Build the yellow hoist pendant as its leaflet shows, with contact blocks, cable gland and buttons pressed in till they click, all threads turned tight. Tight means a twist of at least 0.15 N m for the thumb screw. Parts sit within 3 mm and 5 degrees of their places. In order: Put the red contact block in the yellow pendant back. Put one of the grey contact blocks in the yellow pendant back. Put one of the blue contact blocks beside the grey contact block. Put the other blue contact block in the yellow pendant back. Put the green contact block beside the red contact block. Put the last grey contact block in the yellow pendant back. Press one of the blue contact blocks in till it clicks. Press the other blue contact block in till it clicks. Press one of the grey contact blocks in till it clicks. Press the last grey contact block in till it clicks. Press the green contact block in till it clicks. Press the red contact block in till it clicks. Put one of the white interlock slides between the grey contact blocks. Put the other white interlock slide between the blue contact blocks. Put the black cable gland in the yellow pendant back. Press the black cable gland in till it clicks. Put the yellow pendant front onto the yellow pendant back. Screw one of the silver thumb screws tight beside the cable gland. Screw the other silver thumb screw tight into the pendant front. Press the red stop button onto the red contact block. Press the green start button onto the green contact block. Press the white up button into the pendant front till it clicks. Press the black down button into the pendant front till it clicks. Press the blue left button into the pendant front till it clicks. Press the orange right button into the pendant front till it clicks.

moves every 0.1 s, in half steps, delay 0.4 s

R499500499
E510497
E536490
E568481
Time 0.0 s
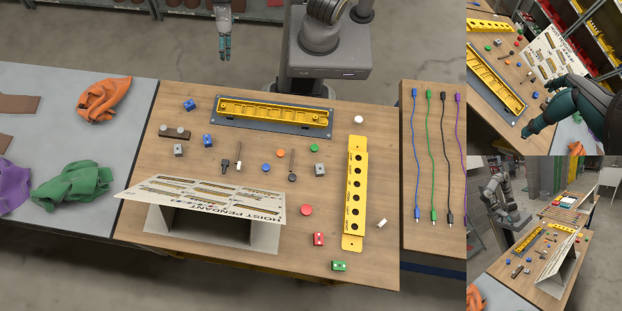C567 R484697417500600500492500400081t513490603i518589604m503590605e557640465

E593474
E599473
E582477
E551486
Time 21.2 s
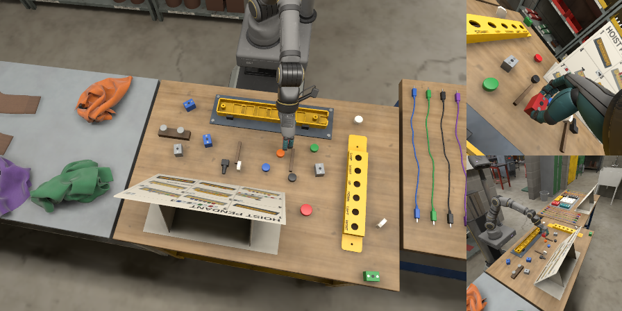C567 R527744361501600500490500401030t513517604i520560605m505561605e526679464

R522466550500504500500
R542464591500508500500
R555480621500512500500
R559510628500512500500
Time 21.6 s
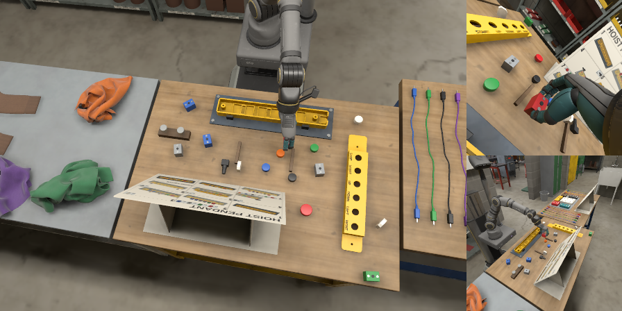C567 R528744361500600500490500401030t513517604i520560605m505561605e526679464

R552536613500510500500
R534552575
R518554538502504499500
R505540513
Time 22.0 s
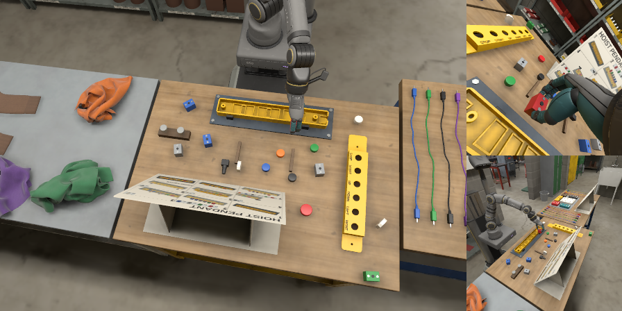C567 R535739376500600499485499401030t511518604i520560605m505561605e525674475

hold
hold
hold
hold
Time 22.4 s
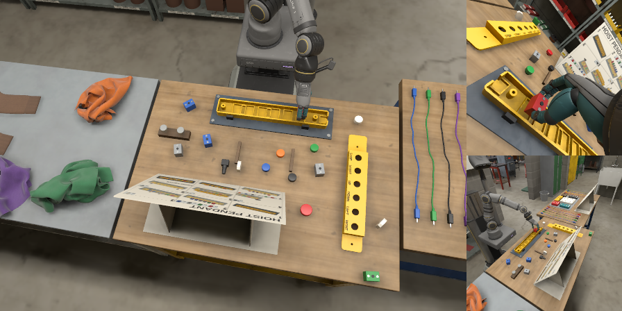C567 R541747388500600499481499402030t511518604i520560605m505561605e520671484

hold
hold
Rt504524493
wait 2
R499500498500502500500
R499502498500504500500
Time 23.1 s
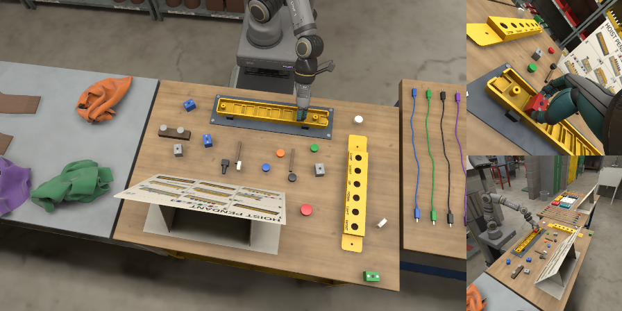C567 R541749389500600500481500402030t511518604i520560605m505561605e521671484

R499506498500504500500
R499508498
R500512500
R500512500
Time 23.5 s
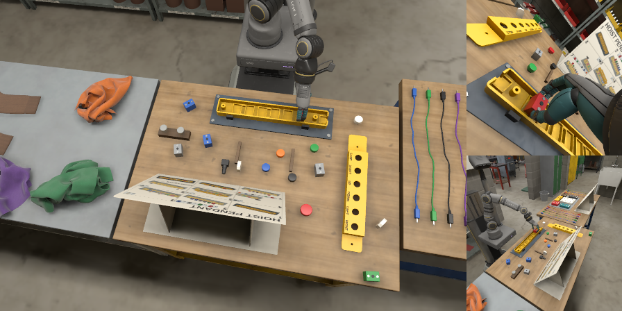C567 R541749388500600500480500402030t513517604i520560605m505561605e521671484

R498510501
hold
hold
hold
